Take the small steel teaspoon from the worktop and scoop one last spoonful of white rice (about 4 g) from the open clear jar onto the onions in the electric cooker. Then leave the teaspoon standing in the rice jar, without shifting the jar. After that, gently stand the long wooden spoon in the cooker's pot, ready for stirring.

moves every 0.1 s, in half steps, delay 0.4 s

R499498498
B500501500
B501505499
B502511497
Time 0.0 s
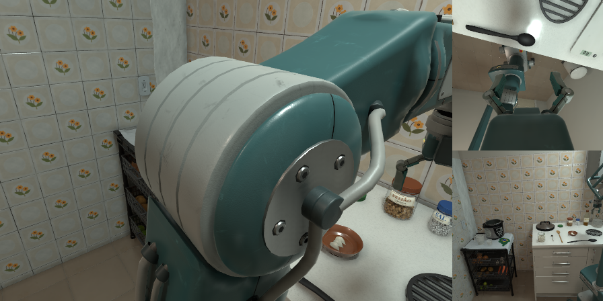C526 R580555338501600500584499446069

B504518496
B505523494
B506528493
B507532492
B508537491
B509541490
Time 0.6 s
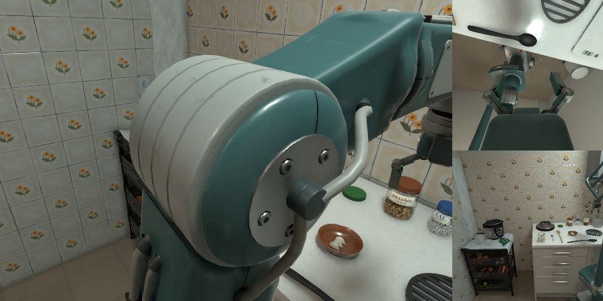C526 R578555339501600500583500445069

B510546489
B511550487
B512554486
B512557486
B513561485
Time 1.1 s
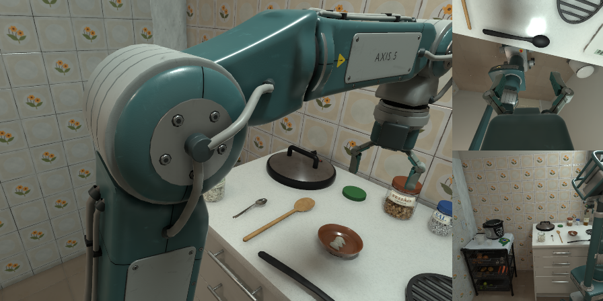C526 R566555351501600500582500442069

B514563484
B515566483
B515568483
B515570483
B516571483
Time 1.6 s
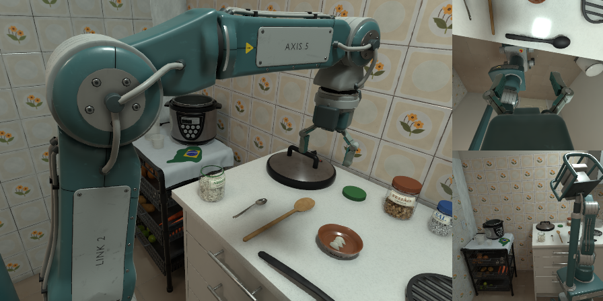C526 R548555369501600500579500438069

B516571482
B516570482
B516571482
B516571482
B516570483
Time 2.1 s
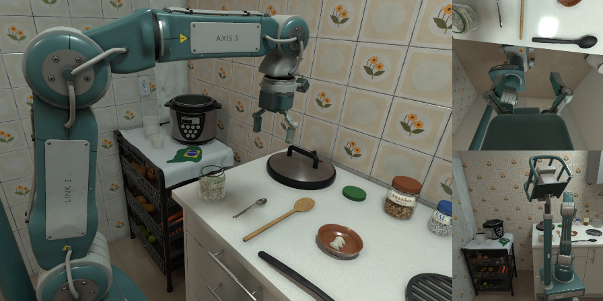C526 R528555393501600500574500433069

B515569483
B515567483
B514564484
B514562485
B513560485
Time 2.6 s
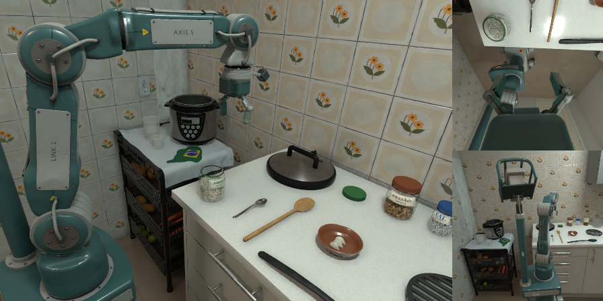C526 R510555417501600500570500429069

B512556486
B511551487
B510547488
B510544489
B509540490
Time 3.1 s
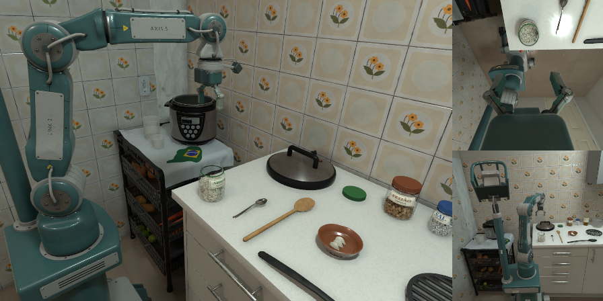C526 R492555445501600500565499424069

B507534491
B506529493
B505524494
B504519495
B503514497
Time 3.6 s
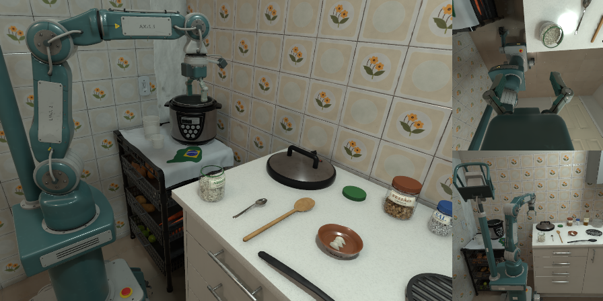C526 R482555464501600500562499421069

B502508498
hold
hold
hold
hold
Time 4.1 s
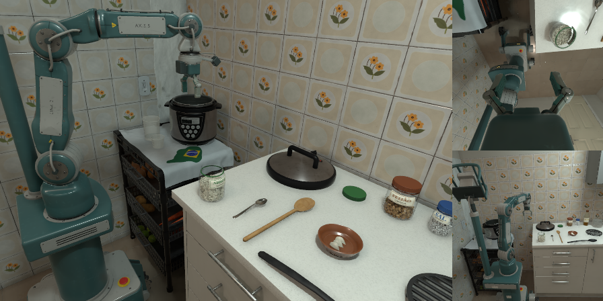C526 R477555473501600500560499420069

hold
R511508483500500500460
R526520465502500499460
R538532452503498497460
R547538442503498497462
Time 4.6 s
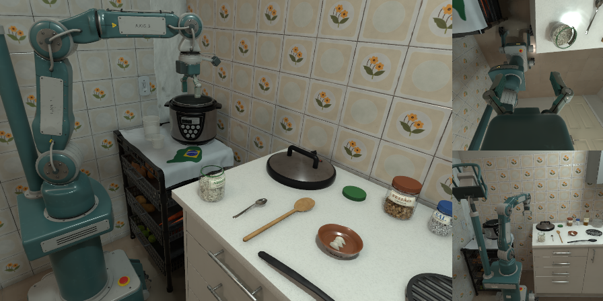C526 R477555473501600500560499420069

R553544436501498497500
R556548431503498497500
R555548429502498495500
R559548428502498495500
R558546430
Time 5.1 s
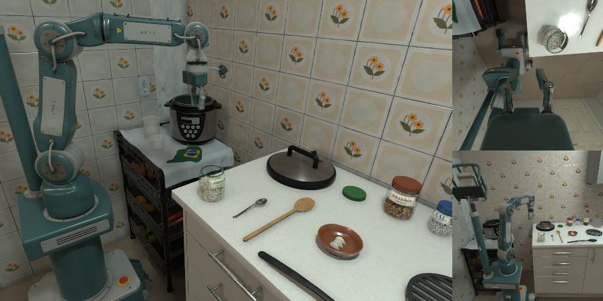C526 R485562464502600502560500420022

R558548430502500495500
R555550433502498495500
R552554437502498495500
R545562443
R538570452501498496500
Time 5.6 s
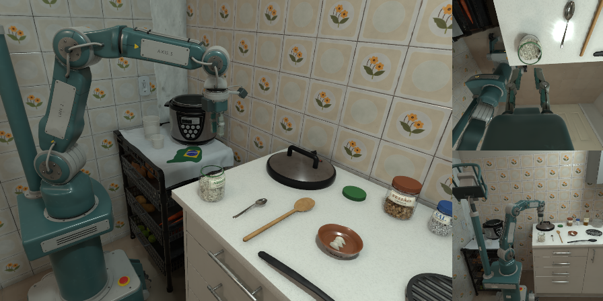C526 R501576445504600504562500421021

R533582461502498495500
R524588468
R518584474503498497500
R515574482
R510560486501500497500
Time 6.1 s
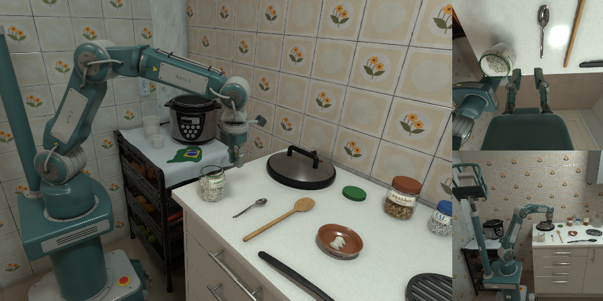C526 R515593429508599506563500422021

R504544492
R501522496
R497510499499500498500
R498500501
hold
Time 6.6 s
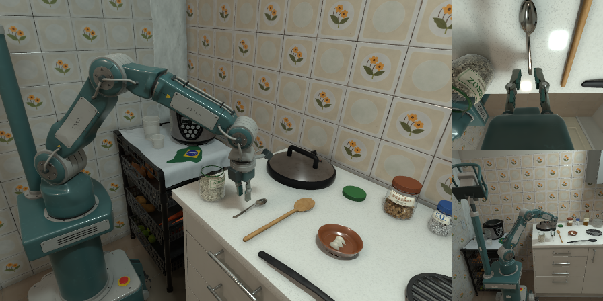C526 R521615422510599509564501423021

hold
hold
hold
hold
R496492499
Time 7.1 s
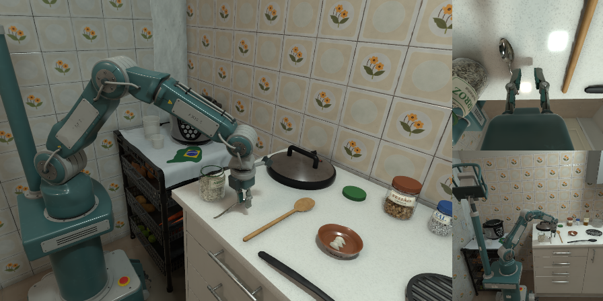C526 R522619421511599509564500423021

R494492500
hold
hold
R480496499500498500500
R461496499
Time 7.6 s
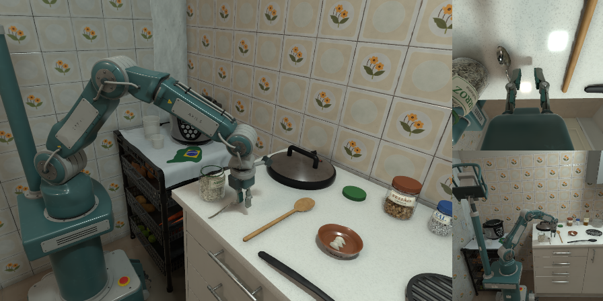C526 R521619421511599509564500423021

R444496499
R435496498500498500500
R439496497
R451498499
R468498501
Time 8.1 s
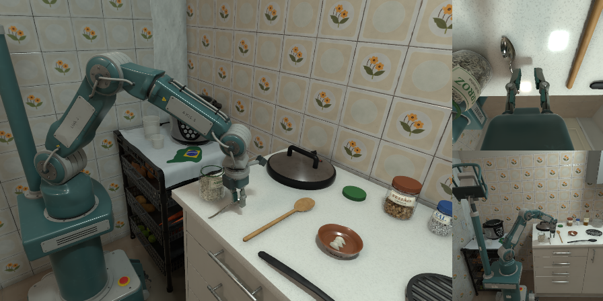C526 R516619421511599509564500424021

R483496500
R491496499
hold
hold
R501508502496498495500
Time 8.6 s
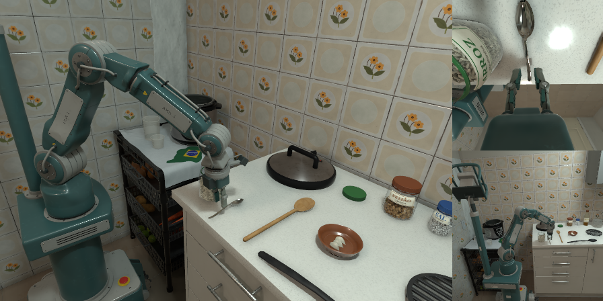C526 R504619421511599509565500424021

R503520503490498491500
R504526505488500491500
R504526505491500493500
R501520502
R498512501499500496500
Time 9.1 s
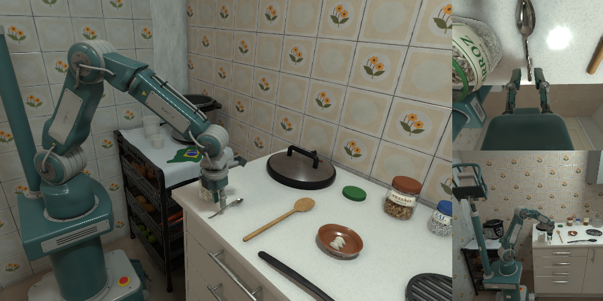C526 R503621421513599507566497425021

R497506499499500498500
R497504499
hold
hold
R498502501500500500478
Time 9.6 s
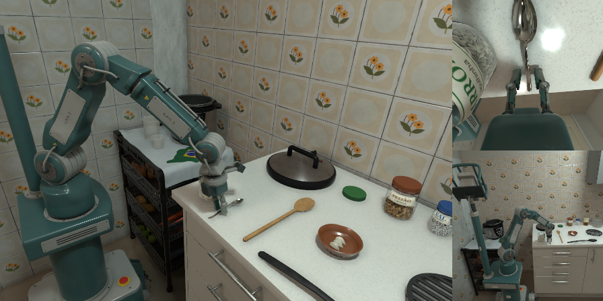C526 R504627421518598502565490425021

hold
hold
hold
hold
hold
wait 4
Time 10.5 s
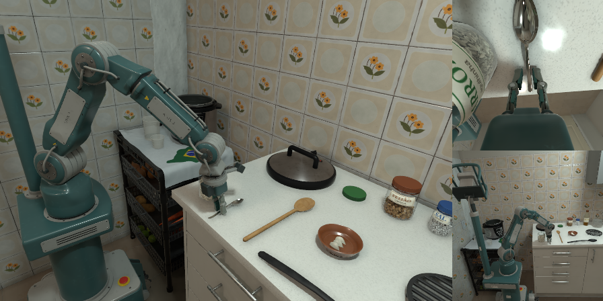C526 R504627422517599502565490425008

R497486497501498502500
R495468491501494502500
R492446484503488503500
R487432477504484505500
R480422469506480506500
R470420464508476510500
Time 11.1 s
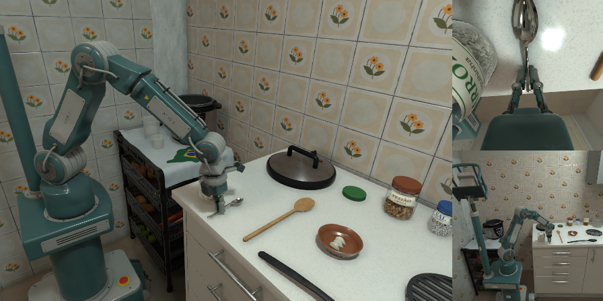C526 R504625421517599502566490426006

R455428470508474510500
R443440478508474510500
R435456490507476508500
R434470499505480509500
R446482503505486507500
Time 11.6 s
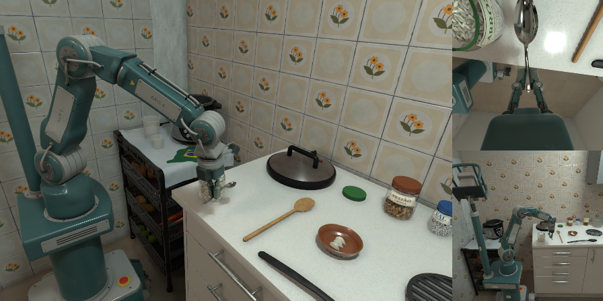C526 R499607413509599509579498439005

R461488504503492503500
R475492503501496502500
R488494502
hold
R498498501
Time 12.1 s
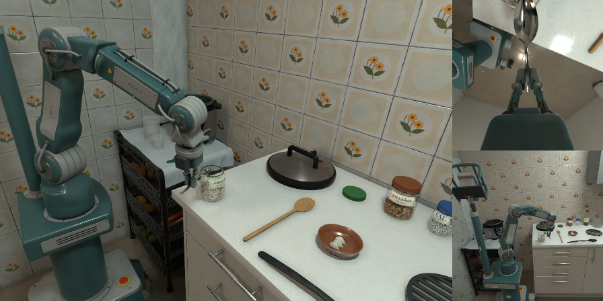C526 R483598412501599516589507455006

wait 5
R500498500
hold
hold
hold
R499488504492500503500
R503480509485500505500
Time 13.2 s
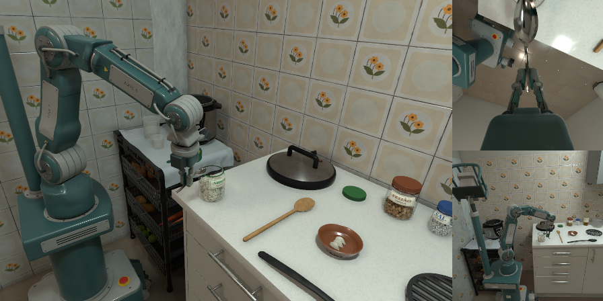C526 R481598412500599515589507455006

R505472515476498509500
R507466519470498511500
R508464523468498512500
R508464523468500512500
R510466522468500512500
R511470524469498513500
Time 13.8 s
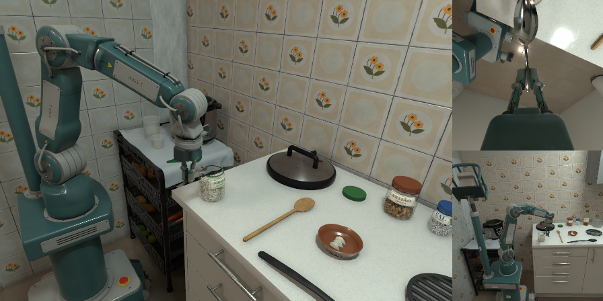C526 R482595414496600505589506455006

R512476528467498514500
R513482529467500514500
R513484529469500515500
R513484531470500517500
R515486529469500515500
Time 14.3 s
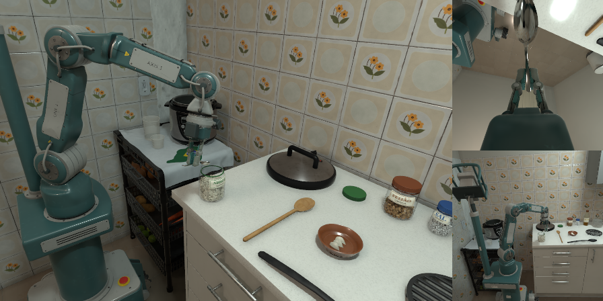C526 R485586420485596475589502455006

R512488528471500515500
R511494524477500513500
R507498521482500509500
R505500513489500506500
R502502506494500502500
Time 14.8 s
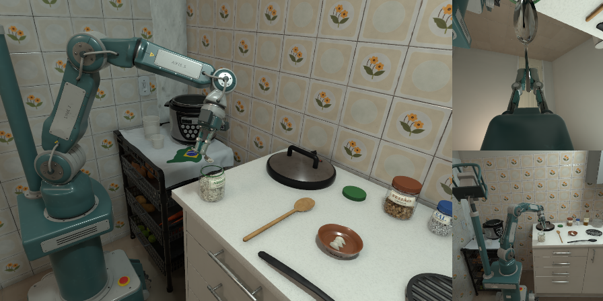C526 R489582428472581448589501454005

R501500502498500501500
R498498501
hold
hold
hold
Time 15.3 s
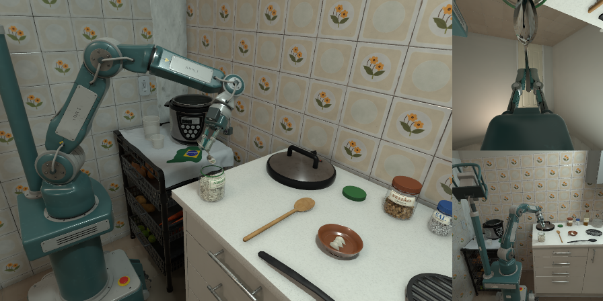C526 R492582433466570437589501454006

hold
R497496497
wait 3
R498512501
R499530503
R501544502498500501500
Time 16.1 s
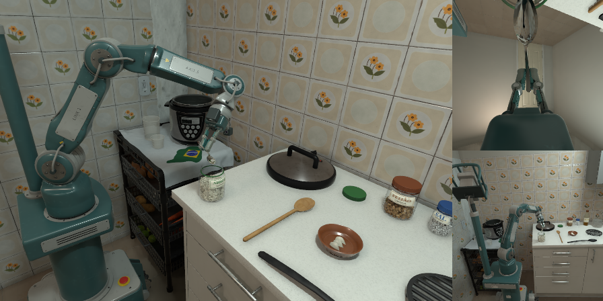C526 R492582433466569437589501454006

R501548504496500501500
R505542507496500501500
R504534511494500502500
R505524515492500503500
R506518517491500503500
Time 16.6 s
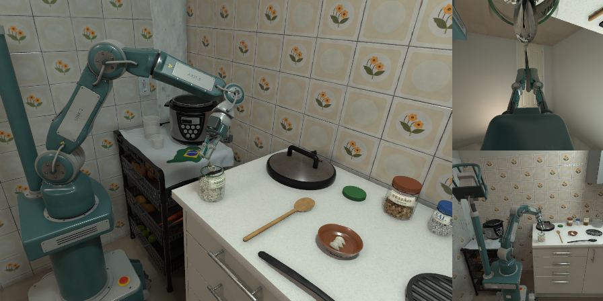C526 R492590434466569436589501454006

R505518515493500505500
R505518513
R504518511
R503518509501500497500
R502514506503500497500
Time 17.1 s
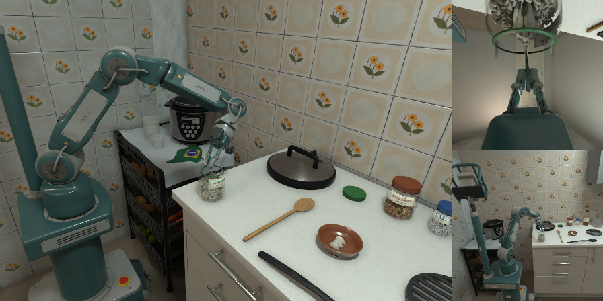C526 R494599438464563431589501454006

R501506504508500497500
R497494499511500494500
R495484493514500493500
R491480488520500491500
R490482484523500487500
